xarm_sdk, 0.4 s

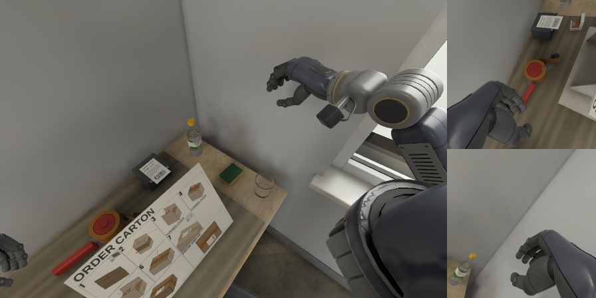R 455 -306 508, 54 16 -82, 80 20 57, 25, tips 15 26 124, 21 67 126, 4 66 125, -13 67 121, -27 69 109. L 342 367 292, -39 -7 -92, -92 6 39, 25, tips 15 -27 124, 21 -66 125, 4 -66 125, -13 -67 121, -28 -69 109. Base. Head -20 50. Camera 120 -50 797, 60 -21 -78, -34 -94 -1
right.set_servo_cartesian([454.8, -306.2, 508.5, 145.5, -1.2, 104.9])
right.set_gripper_position(223)
right.move_thumb(15.0, 26.5, 124.4)
right.move_index(21.5, 67.1, 125.7)
right.move_middle(4.4, 66.3, 125.1)
right.move_ring(-12.8, 67.4, 121.4)
right.move_little(-27.3, 69.2, 109.4)
left.set_servo_cartesian([342.1, 367.5, 292.3, 157.3, -5.1, -91.8])
left.set_gripper_position(218)
left.move_thumb(14.9, -26.6, 124.2)
left.move_index(20.9, -66.2, 124.8)
left.move_middle(4.4, -66.4, 124.9)
left.move_ring(-12.6, -67.0, 121.2)
left.move_little(-27.9, -69.3, 109.0)
base.move(0.0, 0.0, 0.0)
head.move(-20.1, 50.0)

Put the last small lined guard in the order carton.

right.set_servo_cartesian([439.0, -280.4, 519.9, 145.0, 0.2, 104.9])
right.set_gripper_position(224)
right.move_thumb(15.2, 25.9, 124.4)
right.move_index(21.4, 67.1, 125.7)
right.move_ring(-12.8, 67.5, 121.4)
right.move_little(-27.2, 68.9, 109.4)
left.set_servo_cartesian([328.6, 389.1, 288.5, 158.0, -6.3, -91.7])
left.move_thumb(14.9, -25.9, 124.3)
left.move_ring(-12.5, -66.8, 121.9)
left.move_little(-27.9, -69.5, 109.0)
base.move(-2.4, 3.3, 0.1)
head.move(-20.2, 50.0)
